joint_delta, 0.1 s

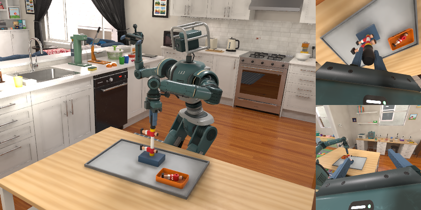R joints 38 66 44 112 -60 88 -12, 298 -359 557, 67 74 -7, 73 -65 21, 110. L joints 100 61 -88 90 -85 101 -156, 480 360 232, -1 0 -100, 10 99 0, 31. Torso joints 397. Base. Camera 1136 1557 792, -47 -82 -32, -87 48 4

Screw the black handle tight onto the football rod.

R498497502502499502500500 L499500499501499498401495 T501 B500500500
